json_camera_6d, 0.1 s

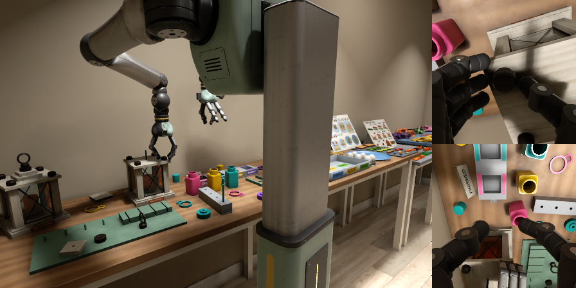R -38 -111 1161, 2 98 18, 61 12 -78, 29, tips 0 -24 145, 23 102 129, 0 23 146, -23 101 131. L -227 49 1055, 2 98 18, -97 6 -24, 30, tips 0 24 145, 23 -23 146, 0 -23 147, -23 -22 147. Base. Camera 426, -2 -98 -18
{"right": {"position": [-0.038, -0.111, 1.161], "rotation": [0.789, -0.128, 0.601, 0.614, 0.125, -0.780], "gripper": 0.029, "thumb": [0.000, -0.024, 0.145], "index": [0.023, 0.102, 0.129], "middle": [0.000, 0.023, 0.146], "ring": [-0.023, 0.101, 0.131]}, "left": {"position": [-0.227, 0.049, 1.055], "rotation": [0.251, 0.173, -0.952, -0.968, 0.064, -0.244], "gripper": 0.030, "thumb": [0.000, 0.024, 0.145], "index": [0.023, -0.023, 0.146], "middle": [0.000, -0.023, 0.147], "ring": [-0.023, -0.022, 0.147]}, "base": [0.000, 0.000, 0.000]}

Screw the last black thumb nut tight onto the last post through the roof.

{"right": {"position": [-0.038, -0.111, 1.161], "rotation": [0.789, -0.128, 0.601, 0.614, 0.125, -0.780], "gripper": 0.030, "thumb": [0.000, -0.025, 0.145], "index": [0.023, 0.102, 0.130], "middle": [0.000, 0.022, 0.146], "ring": [-0.023, 0.104, 0.128]}, "left": {"position": [-0.227, 0.049, 1.055], "rotation": [0.695, 0.117, -0.709, -0.719, 0.139, -0.681], "gripper": 0.030, "thumb": [0.000, 0.024, 0.145], "index": [0.023, -0.023, 0.147], "middle": [0.000, -0.023, 0.147], "ring": [-0.023, -0.023, 0.147]}, "base": [0.000, 0.000, 0.000]}
